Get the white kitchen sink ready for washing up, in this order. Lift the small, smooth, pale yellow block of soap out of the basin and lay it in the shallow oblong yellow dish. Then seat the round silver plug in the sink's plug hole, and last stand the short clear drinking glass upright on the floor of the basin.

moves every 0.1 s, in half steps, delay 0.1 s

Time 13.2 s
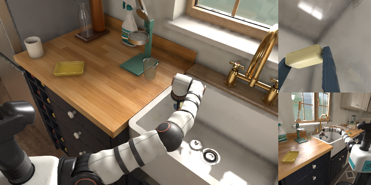C543 R548691431509594533402513487071e529642350

R503500505
hold
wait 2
R503496505e496478492
R503484505e496466492
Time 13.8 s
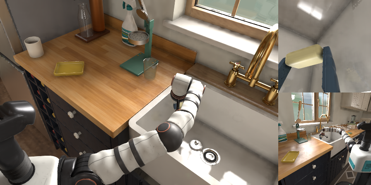C543 R547691431509594533402513487071e529642350

R503472505e495454494
R505462506e495446496
R505454506e493440496
R505454506e493440496
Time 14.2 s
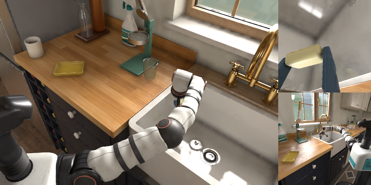C543 R547684430509594533402513487071e529636349

R503464505e495444494
R503464505e495444494
R504464508e495444494
R505464506e495444494
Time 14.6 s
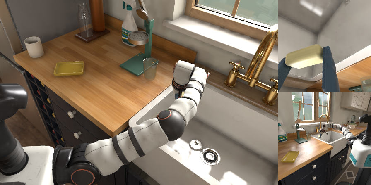C543 R547675430509594533402513487071e529627350

R505462506e495442494
R505460506e495442494
R502464507e495444494
R502466507e495444494
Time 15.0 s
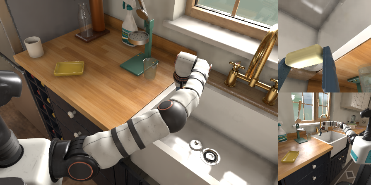C543 R547666430509594533402513487071e529618350

R505462506e495442494
R505460506e495442494
R505462506e495444494
R505466506e495446494
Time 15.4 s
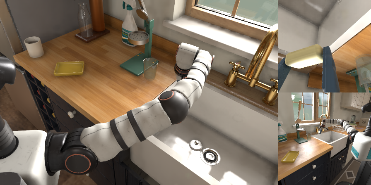C543 R547657431509594533402513487071e529609350

R504466508e495446494
R504472508e496448492
R505482506e498454493
R505494506
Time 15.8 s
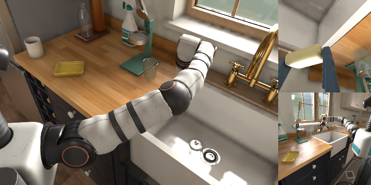C543 R547649431509594533402514487071e529601350

R504500508
hold
hold
hold
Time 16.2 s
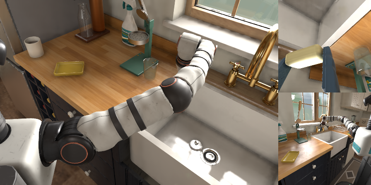C543 R547648431509594533402514487071e529599350

R470496501504492499500
R435496499510484501500
R421500499513478504500
R416510501513476506500
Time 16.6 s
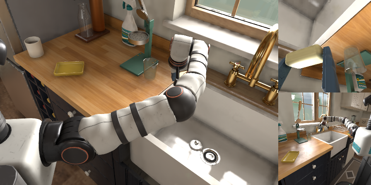C543 R538648430506592538403515481071e531602345

R410516508514476509500
R403520508513476512500e508572500
R400524511514474515500e498584520
R400524517514474515500e487594534
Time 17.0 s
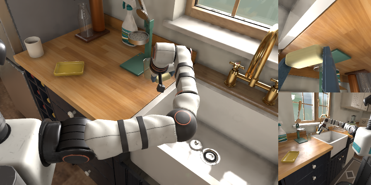C543 R516651432492588547407511464071e534620343

R401524522512478514500e467612561
R401520528509482513500e444618581
R401516536505484512500
R400512540503486509500
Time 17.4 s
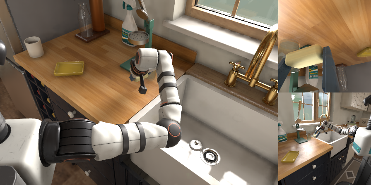C543 R493655439476582551413505451071e529641353

R400508540501488509500
R402506541500488506500
R403506541498488506500
R404506539498490506500
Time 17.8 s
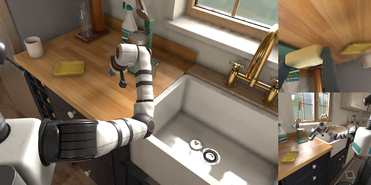C543 R470656449467581549418501443071e510655371

R404504539499492504500
R405504542499494502500
R406504540499494502500
R404506539497494501500
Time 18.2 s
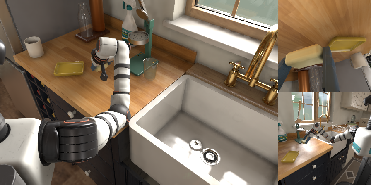C543 R448657459462581545421497438071e489657383

R405506537497494501500
R412506534499494502500
R448506519
hold
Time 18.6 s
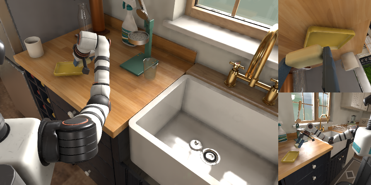C543 R427657467459581541424495435071e472652390

R507504498
hold
hold
R502504501
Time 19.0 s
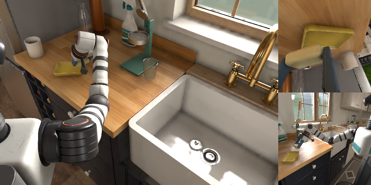C543 R427657467459581542424495435071e470651390

R481508509
R444512525499498502500
R424516529
R428518524500498500500
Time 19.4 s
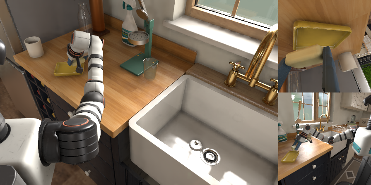C543 R418659471458581541425494434071e466648392

R452512514
R482506503
hold
hold
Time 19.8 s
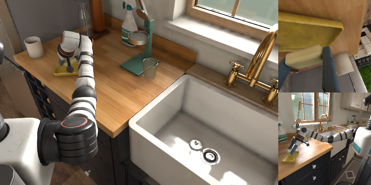C543 R409662474458581540426495433071e460643393

hold
R497518495
R494534492
R496534492502500501500
